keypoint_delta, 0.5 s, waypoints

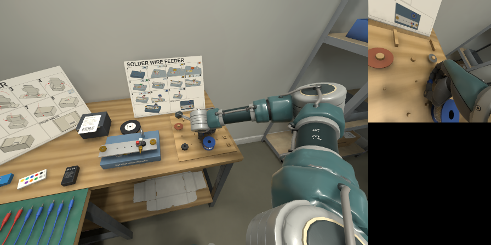R 94 554 474, 0 100 0, 49 0 87, 2, tips 18 34 105, 19 58 107, 6 44 72, -10 40 63, -21 39 57. Base. Head -31 44. Camera 555, 0 70 72, 100 0 0

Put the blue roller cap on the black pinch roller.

R481475492503499504498499496t500504498i500496499m500500495r500500496l501500497 B500500500 E500500
